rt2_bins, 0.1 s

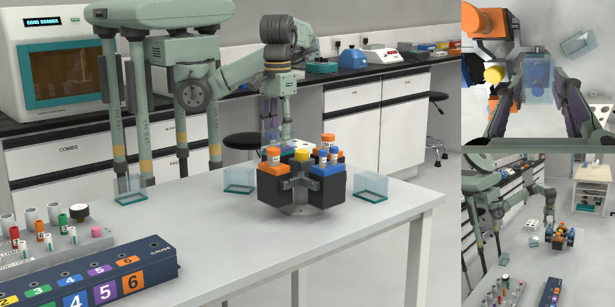R 691 -48 979, 0 0 -100, -100 1 0, 47. Base. Camera 1645 -842 1302, -79 54 -29, 57 82 -4

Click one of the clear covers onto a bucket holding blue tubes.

0 128 128 128 128 128 128 180 128 128 128
